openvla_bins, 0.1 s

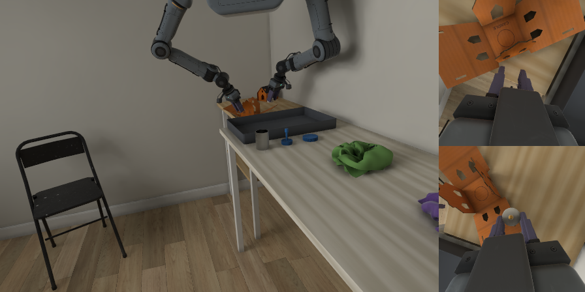R 313 -284 1723, -21 75 63, 75 -30 59, 36. L 119 -216 1690, 49 72 50, 46 27 -85, 32. Base. Camera 442, -10 -93 -34

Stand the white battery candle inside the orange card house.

121 131 122 126 114 123 81 126 128 129 130 141 134 71 128 128 128
